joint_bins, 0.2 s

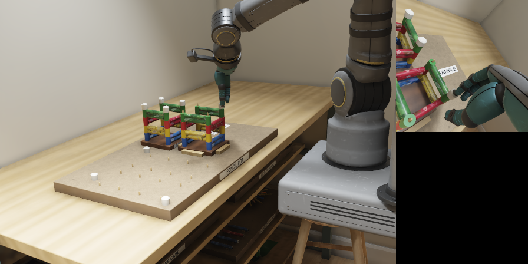R joints 47 -18 62 126 -24 57 94, 385 23 953, 3 2 -100, 40 -91 -1, 27, tips 13 20 105, 17 59 106, 4 59 105. Torso joints 476. Base. Camera -145 999 1230, 50 -81 -31, -86 -52 -5

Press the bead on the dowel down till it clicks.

132 132 133 130 124 125 134 86 128 128 128 128 128 128 128 128 128 128 128 128 128
